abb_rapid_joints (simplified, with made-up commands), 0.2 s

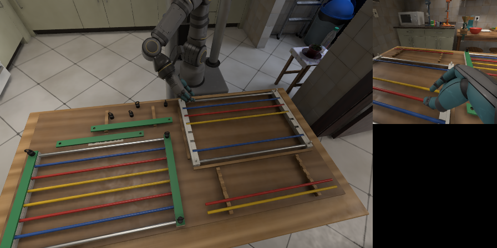R joints 44 -10 -3 127 58 71 -49, 365 -76 105, 5 70 -71, 99 -10 -4, 6, tips 13 26 105, 13 53 106, 5 37 62. Torso joints 357. Base. Camera 830 -222 612, -56 16 -82, 19 98 6
MoveAbsJ [43.9,-10.1,-3.2,126.7,57.8,71.0,-49.0], v10, fine, tool0;
g_MoveTo 6.5;
Set_thumb [13.0,25.7,104.6];
Set_index [13.0,53.1,105.9];
Set_middle [5.2,36.5,62.2];
Set_torso [357.2];
Set_base [0.0,0.0,0.0];

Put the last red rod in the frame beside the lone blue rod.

MoveAbsJ [39.7,-6.4,1.1,124.0,62.3,64.2,-47.0], v200, fine, tool0;
g_MoveTo 6.2;
Set_thumb [13.1,25.9,104.5];
Set_index [12.9,52.9,105.8];
Set_middle [5.1,36.6,62.2];
Set_base [0.0,-0.1,0.0];
